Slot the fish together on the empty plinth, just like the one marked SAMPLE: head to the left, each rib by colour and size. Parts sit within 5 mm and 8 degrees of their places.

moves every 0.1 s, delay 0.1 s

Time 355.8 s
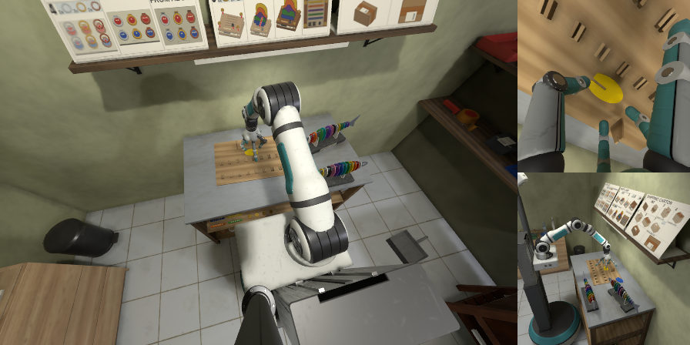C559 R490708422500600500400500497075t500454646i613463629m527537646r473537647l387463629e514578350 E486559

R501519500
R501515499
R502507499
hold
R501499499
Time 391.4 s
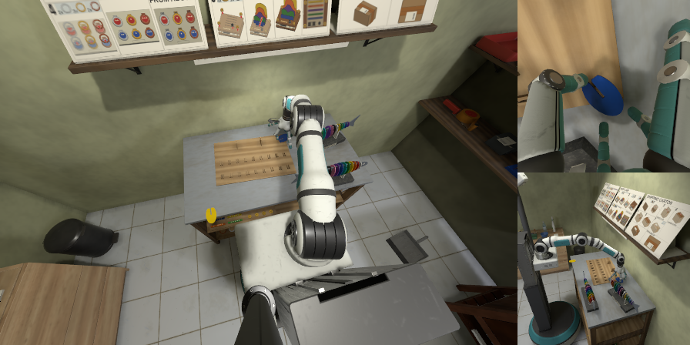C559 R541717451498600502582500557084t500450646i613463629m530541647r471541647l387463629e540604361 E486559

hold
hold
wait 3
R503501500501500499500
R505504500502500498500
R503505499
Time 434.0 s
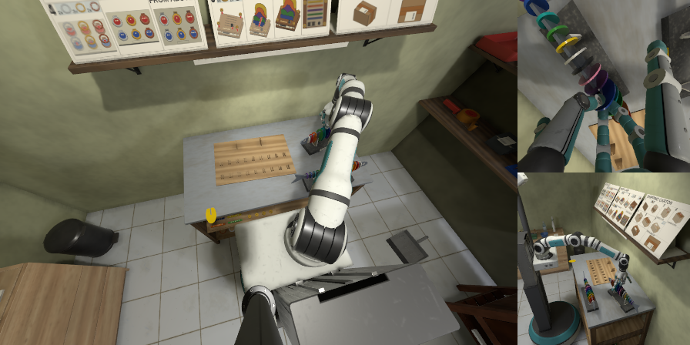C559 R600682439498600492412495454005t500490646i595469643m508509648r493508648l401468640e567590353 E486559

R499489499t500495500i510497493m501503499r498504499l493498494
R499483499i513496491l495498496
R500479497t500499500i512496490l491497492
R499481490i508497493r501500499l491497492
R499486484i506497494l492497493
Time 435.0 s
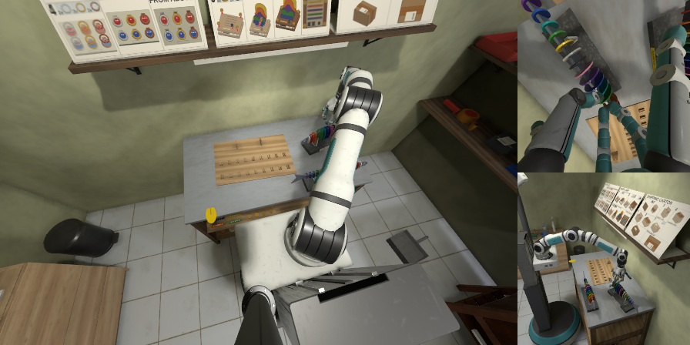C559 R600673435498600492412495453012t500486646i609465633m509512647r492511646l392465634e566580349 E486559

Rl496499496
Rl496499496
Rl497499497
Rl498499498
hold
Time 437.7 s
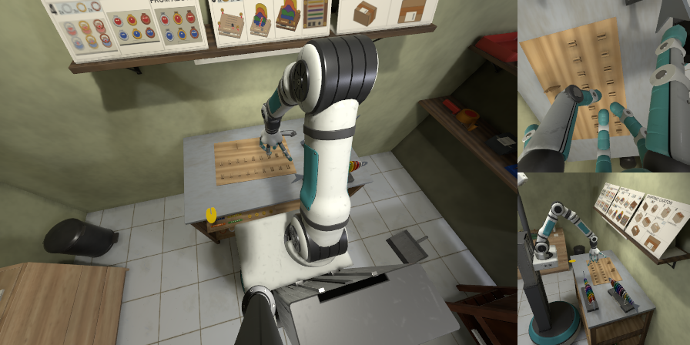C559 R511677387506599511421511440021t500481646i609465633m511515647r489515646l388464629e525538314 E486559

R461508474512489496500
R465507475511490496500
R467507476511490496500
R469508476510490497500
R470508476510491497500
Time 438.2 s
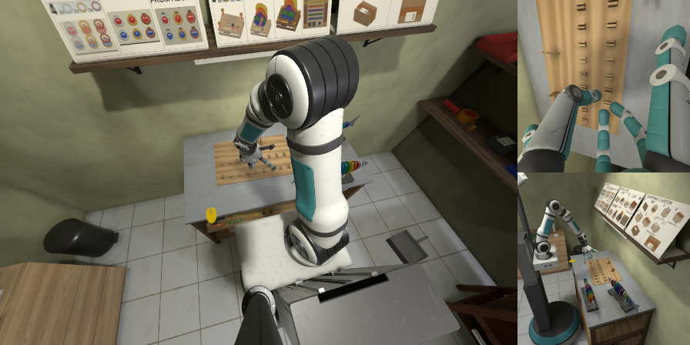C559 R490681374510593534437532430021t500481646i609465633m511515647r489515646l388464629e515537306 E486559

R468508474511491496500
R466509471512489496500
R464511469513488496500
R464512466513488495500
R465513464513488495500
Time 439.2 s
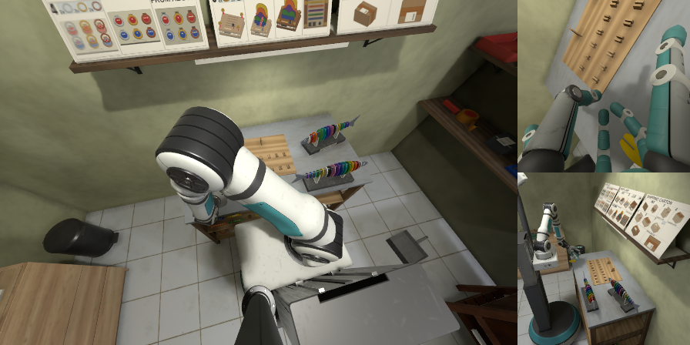C559 R452694338500565576478574437021t500481646i609465633m511515647r489515646l388464629e474556284 E486559

R480520456513488495500
R484522456513488495500
R489525457513487495500
R493529458513487495500
R497532463511489496500
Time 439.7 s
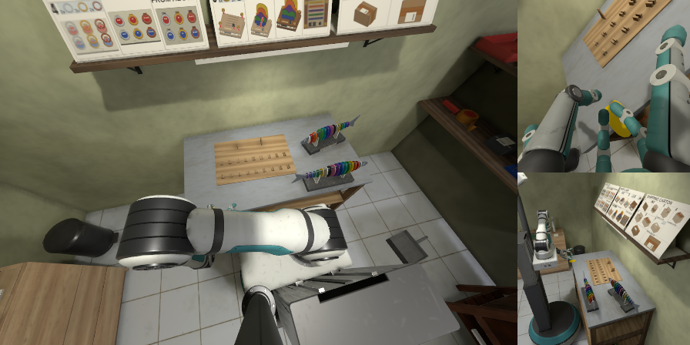C559 R443707315486544589499589455021t500481646i609465633m511515647r489515646l388464629e460580258 E486559

R501533469509491496500
R503529479506494498500
R503524488
R502515495
hold
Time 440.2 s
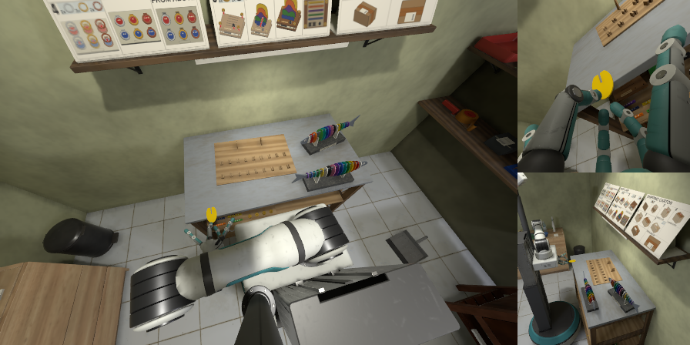C559 R443722302478534591507594467021t500481646i609465633m511515647r489515646l388464629e457599245 E486559

hold
R501499501
hold
hold
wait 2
R501500502
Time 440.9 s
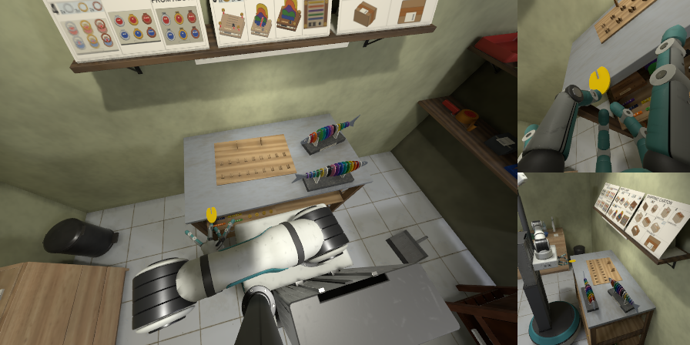C559 R443722302478534591507594467021t500481646i609465633m511515647r489515646l388464629e457599245 E486559

R502500502
hold
hold
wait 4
R499502507
R498503513
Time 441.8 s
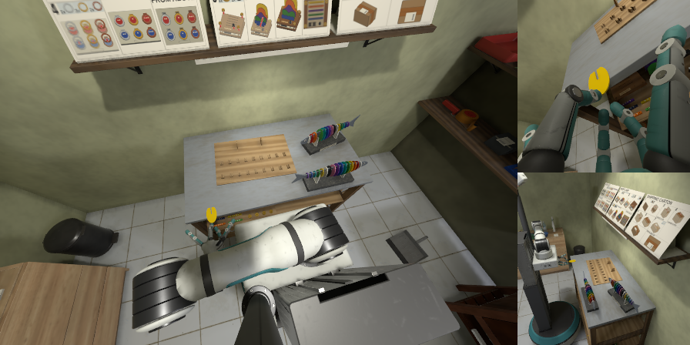C559 R443723302478534591507594467021t500481646i609465633m511515647r489515646l388464629e457600246 E486559

R498503514
R497501512500500499500
R498500510
R499500508
R500500506
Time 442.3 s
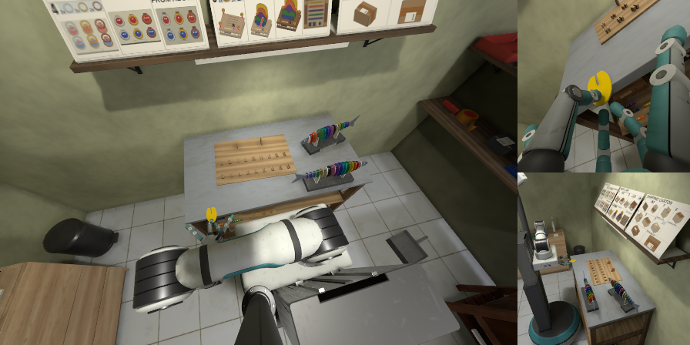C559 R441724309478534591508594467021t500481646i609465633m511515647r489515646l388464629e455601252 E486559

R499499505
R500499503
hold
hold
Rt500503500m498497500r502498500
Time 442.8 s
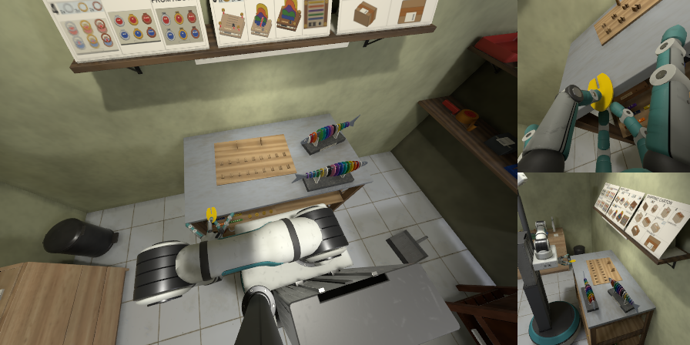C559 R441724310478534591508594467021t500481646i609465633m511515647r489515646l388464629e454601253 E486559

Rt500504500m497496500r502497500
Rt500505500m497496500r502497500
Rt500505500m497496500r503496500
Rt500504500m497496500r503496500
Rt500505500m497496500r503496500
Rt500505500m497495500r503496500
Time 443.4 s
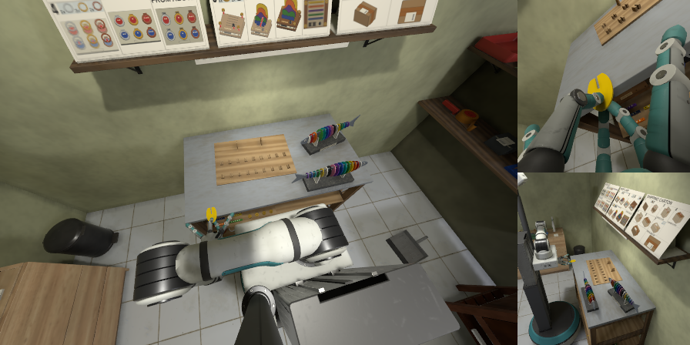C559 R441724310478534591508594467008t500488646i609465633m507510647r492511647l388464629e454601253 E486559

Rt500505500m496494501r503496500
Rt500499500m496495502r504495500
Rt500499499m499499498r505494501
Rt500505497m495495495r503497497
Rt500509496i501499499m493493493r505496494l504501504
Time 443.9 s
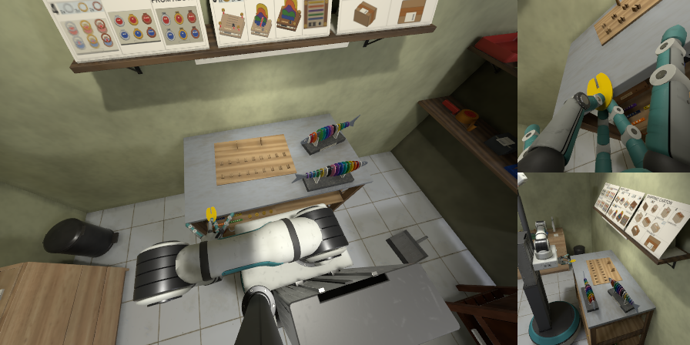C559 R441724310478534591508594467003t500489647i609465633m506506650r493506650l388464629e454601253 E486559

Rt500509496i497501502r505496493l506502505
R500500501i495501504
Ri494502505m494492495l506502505
Ri496501503l506502505
Rl506502504
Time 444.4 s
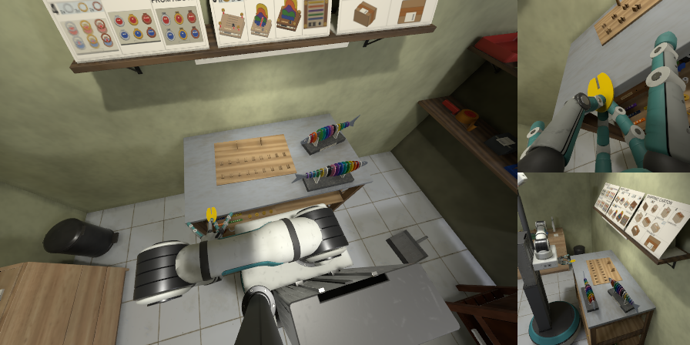C559 R441724310478534591508594467001t500492646i602467638m506506649r493507647l394466635e454601253 E486559

Rl506502504
Ri499500501l506502504
Rl507502504
hold
Rt500506497l505502503
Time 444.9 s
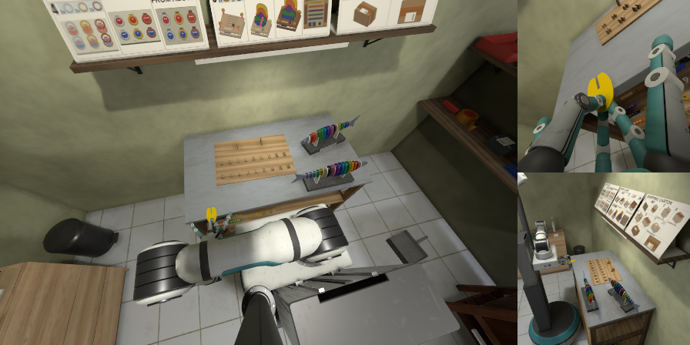C559 R441724310478534591508594467001t500492646i599467640m506506649r493507647l404469642e454601253 E486559

Rr506495496l505502502
hold
hold
R501498501
R501497501
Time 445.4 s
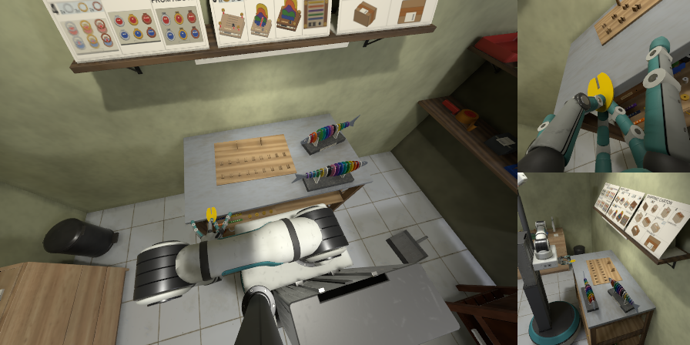C559 R441724310478534591508594467002t500491647i598468641m506506649r493507647l410471645e454601253 E486559

R501496500
R501494500
R501493501
R501492502
R500490502
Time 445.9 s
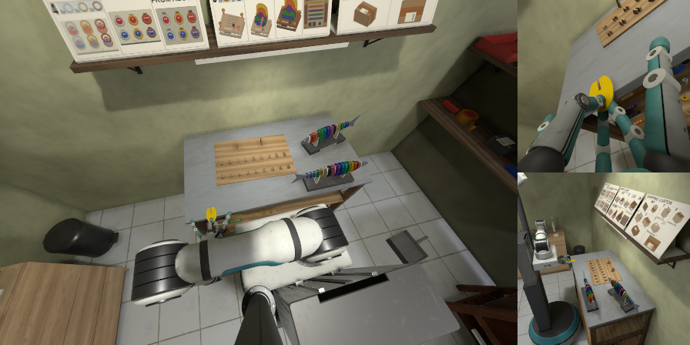C559 R441721311478534591508594467001t500492647i598468641m506506649r494507647l410471644e455597254 E486559

R500489503498500500500
R500488504495500499500
R500485506492500498500
R498482508488500497500
R498481510486501497500i501500499m493492494r505495496l501500501
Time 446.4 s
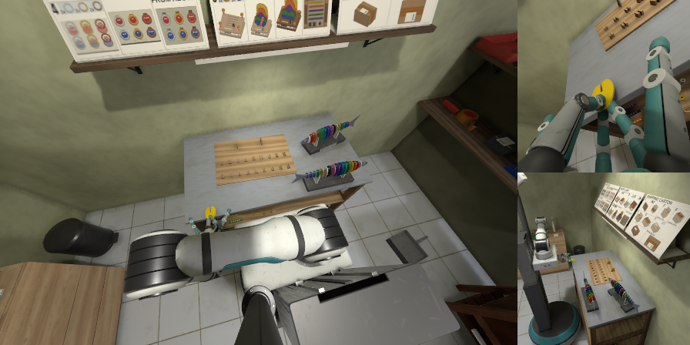C559 R440715313479543588511590458001t500491647i598468641m506506649r494507647l410471644e458583260 E486559

R498481512485501496500
R498481513485500496500
R498481513485500497500
R498483513487500497500
R499490508493500498500
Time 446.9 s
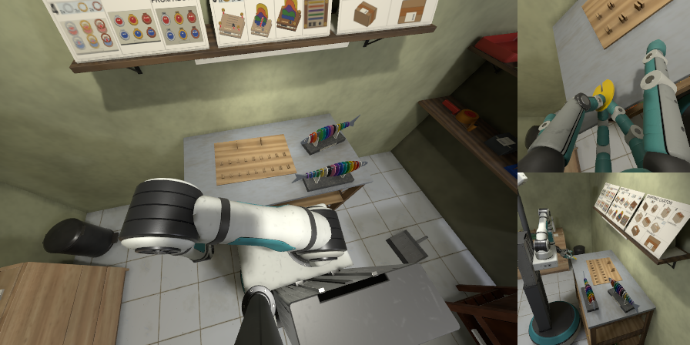C559 R439705319483567572516574434001t500491647i595469643m506505648r494507647l411471645e469562275 E486559

R500496502498500500500
hold
hold
R501500500500500500500
hold
hold
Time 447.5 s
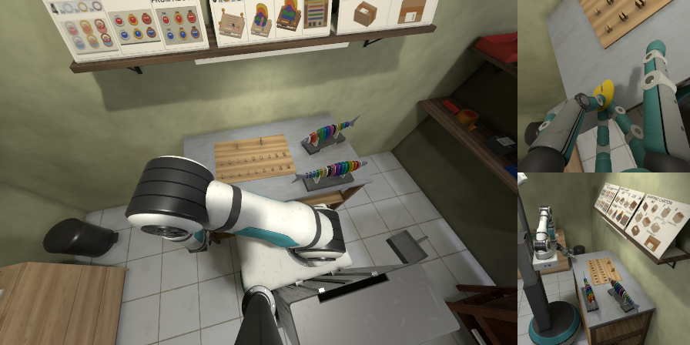C559 R438704320484570569517571432001t500491647i595469643m506505648r494507647l411471645e470560276 E486559

hold
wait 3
R502495513498504501500
R503490526495508502500
R506486537493510503500
R511484543492512504500
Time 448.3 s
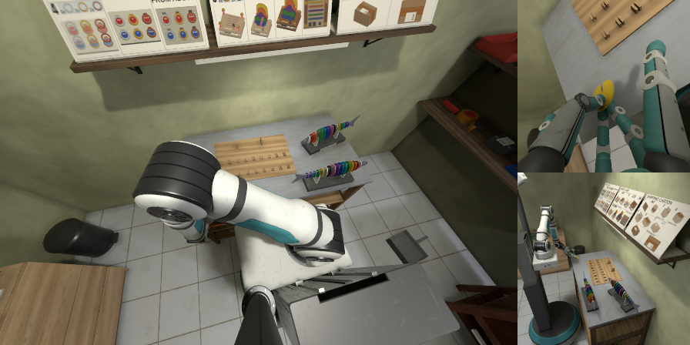C559 R439701330489574566508567426001t500491647i595469643m506505648r494507647l411471645e475556284 E486559

R517482546492514504500
R521481546492515504500
R526482544492515505500
R530482541491515505500
R533483539491515504500
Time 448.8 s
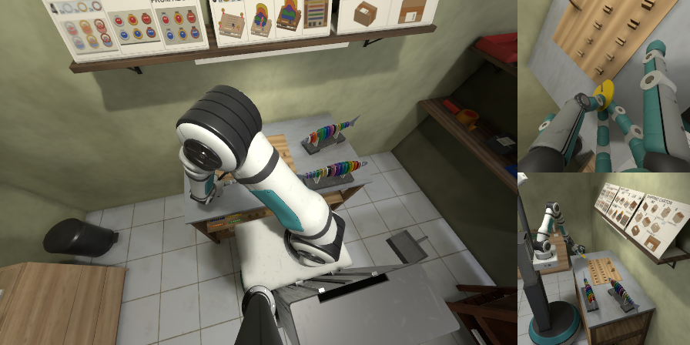C559 R452692354499584554480553417001t500491647i595469643m506505648r494507647l411471645e491546300 E486559

R535483538492515504500
R538484535492515504500
R540484533491515504500
R541485532491515504500
R543485531492515504500
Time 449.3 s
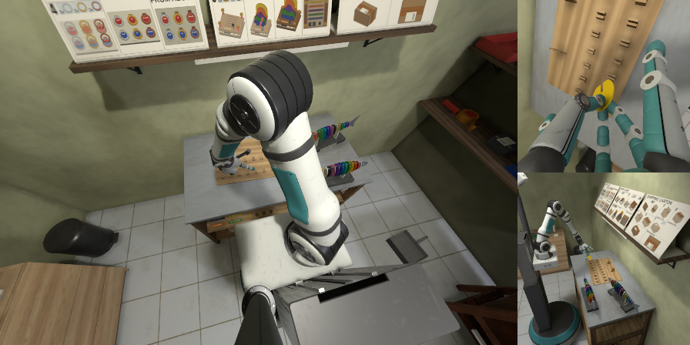C559 R472684373505592538453536419001t500491647i595469643m506505648r494507647l411471645e508540308 E486559

R544486530492515504500
R545487528491515504500
R545487527491514504500
R546487526491514504500
R547488525491515504500
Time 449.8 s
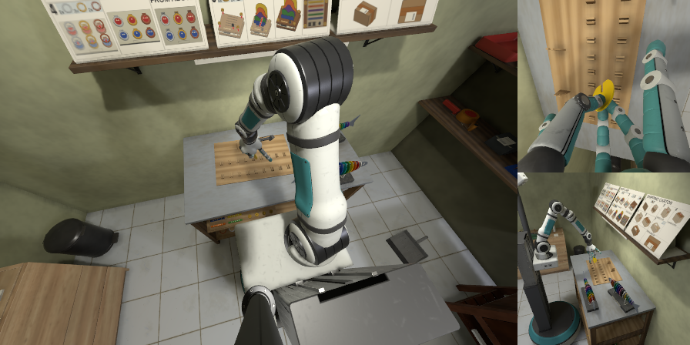C559 R497677389505598520429518432001t500491647i595469643m506505648r494507647l411471645e521539314 E486559

R547488524491515504500
R548489524492515504500
R549490523492515504500
R549490523491514504500
R549490522492514504500
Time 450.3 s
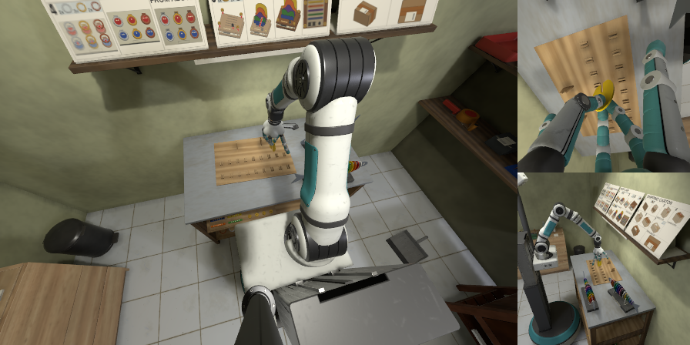C559 R523671402499600502412501453001t500491647i595469643m506505648r494507647l411471645e532543323 E486559

R549491522494511503500
R549491521496506501500
R550492520
R550492520500501500500
R549493520
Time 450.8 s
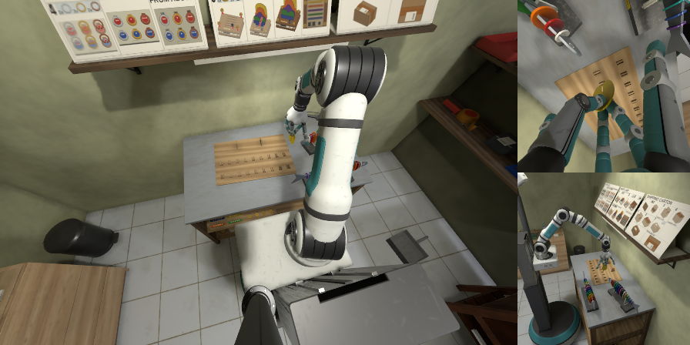C559 R550667414496600496407495464001t500491647i595469643m506505648r494507647l411471645e544549331 E486559

R549494520
R549495520
R549496520
R546498521
R542500521
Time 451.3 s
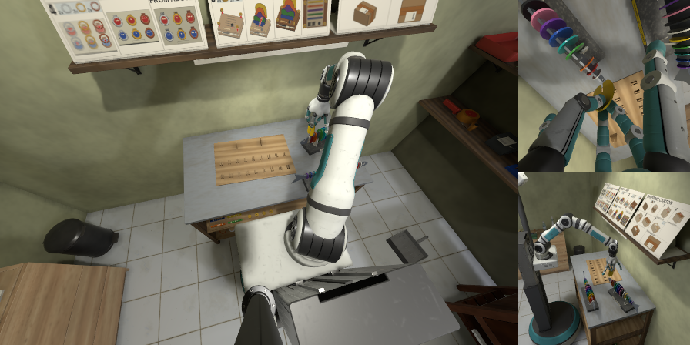C559 R577665426496600496407494464001t500491647i595469643m506505648r494507647l411471645e555559339 E486559

R532503518
R521505514
R510506508
R503506502
R500504499
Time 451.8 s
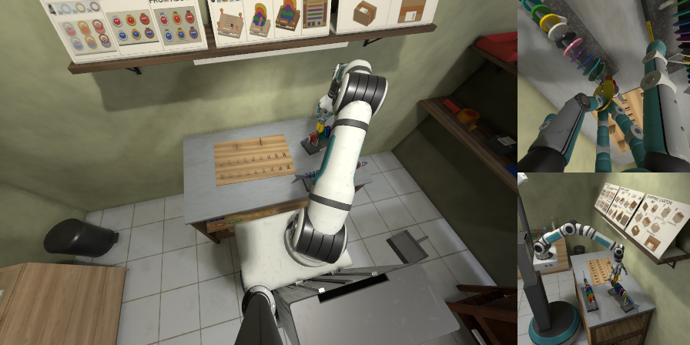C559 R587668433496600496407495464001t500491647i595469643m506505648r494507647l411471645e560568344 E486559

R499503498
hold
hold
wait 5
R499498498
hold
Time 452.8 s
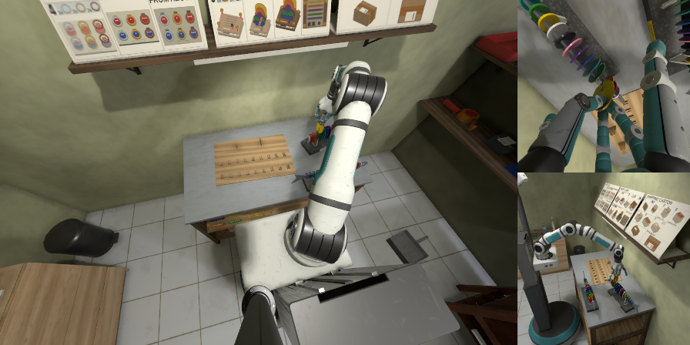C559 R587669432496600496407495464001t500491647i595469643m506505648r494507647l411471645e560568344 E486559

R499499498
hold
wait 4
R500501499500500499500
R500504499
R499511499
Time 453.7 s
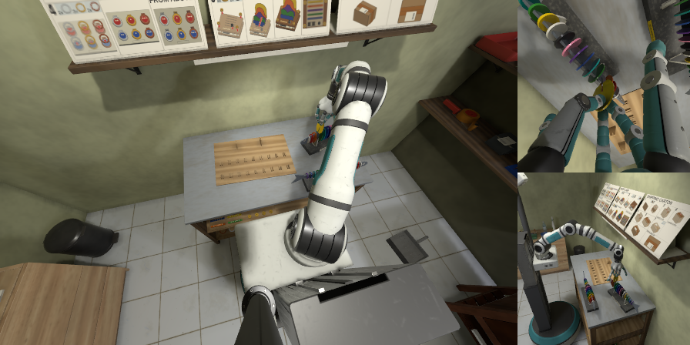C559 R587670432497600496407496464001t500491647i595469643m506505648r494507647l411471645e560569345 E486559

R500517498
R500516498
R500511499501500500500
R500507499
R500505499
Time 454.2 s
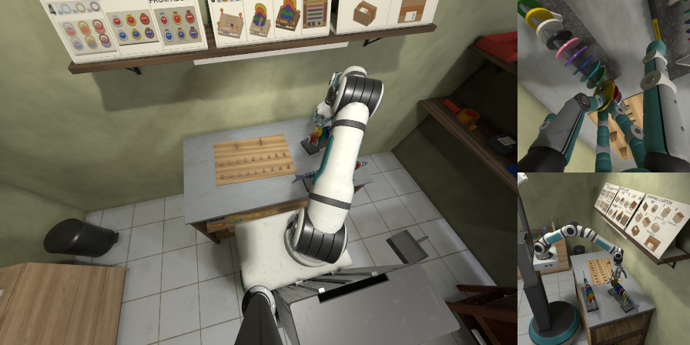C559 R587677432497600496407496464001t500491647i595469643m506505648r494507647l411471645e561571346 E486559

R499505499
R499505499
R500504499
R500502499
hold
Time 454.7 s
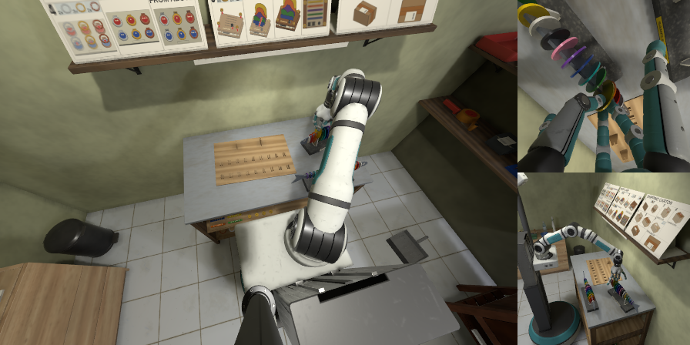C559 R587680432497600496407496464001t500491647i595469643m506505648r494507647l411471645e561573347 E486559

hold
R500499499
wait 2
R499501499
R499503499499500499500
R500504499
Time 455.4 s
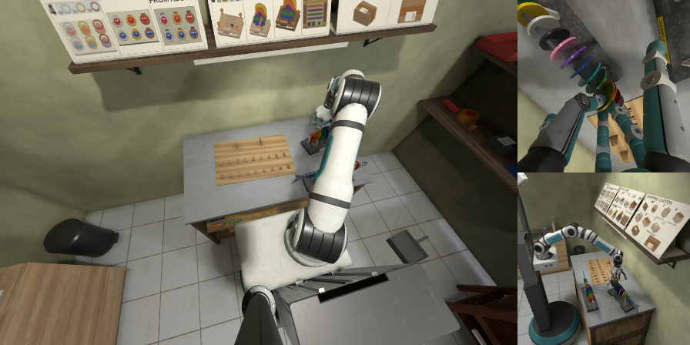C559 R587682432497600496407496464001t500491647i595469643m506505648r494507647l411471645e561573348 E486559

R500503499
hold
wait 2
Rt500503498i502499499m496496497r502498498
R499500499t500501500i501500500m500499500r500499500
Rt500499500m500501499r500501500
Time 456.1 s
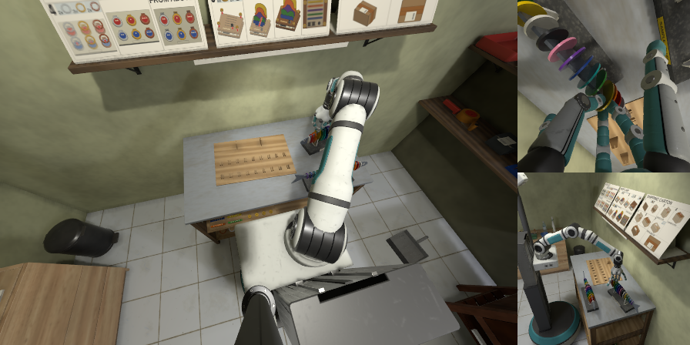C559 R587683432498600496407496464002t500490647i596469643m506506649r493507647l411471645e561574348 E486559

Rm501501499r500501500
R500498498t500499500r500501500
R500497498t500499499i502499499m501501499l498499499
R500494499t500495499i505498497m503505499r498504499l494498497
R500490499i510497493m502505499l487496492
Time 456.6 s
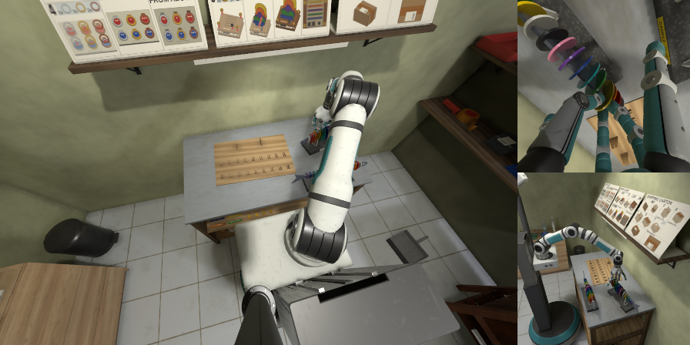C559 R587682432498600496407496464007t500488647i596469643m508508647r492509647l409470645e561574348 E486559

R500484499t500497500i513496490r499503500l485495490
R499479498m500502500l487496491
R497480492i507498494l490497493
R495486487i505498496l493498495
R497492491i503499497l494498495
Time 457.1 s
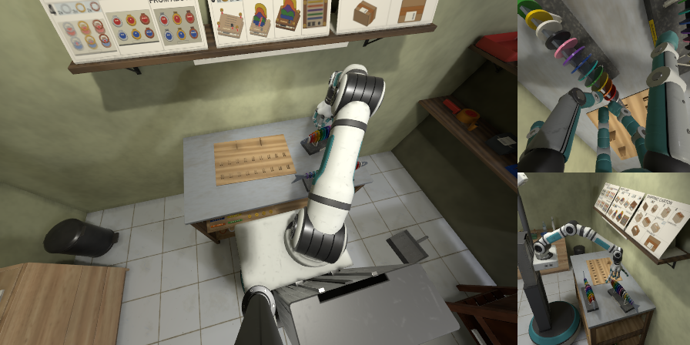C559 R586673430498600496407496464013t500485647i604466637m509512647r491512647l392465633e560567344 E486559

R499497496i509497492
Ri505498495l497499497
Ri505498495
hold
hold
